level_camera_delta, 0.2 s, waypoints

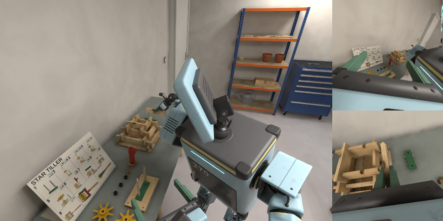R -95 725 1318, -71 67 21, 28 0 96, 12. L -26 400 291, -50 7 86, 87 3 50, 110. Base. Camera 927, -1 48 88, 100 1 0

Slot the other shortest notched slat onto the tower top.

R455487474501493500488 L500501500500500499500 B500500500
